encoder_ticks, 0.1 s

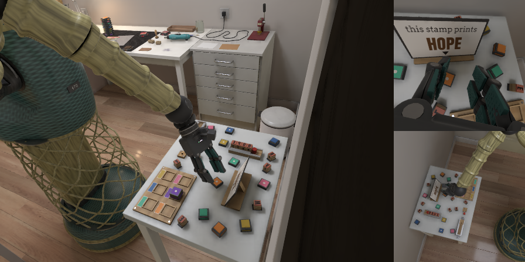R joints 126 11 27 108 75 43 122, 808 -123 838, 49 -23 -84, -42 -91 1, 44. Torso joints 585. Base. Camera 991 -582 1427, -33 70 -64, 93 35 -10
3482,2172,2361,3273,2901,2542,3433,44,585,0,0,2048

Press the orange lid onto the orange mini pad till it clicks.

3466,2152,2371,3240,2939,2571,3453,43,585,0,0,2048
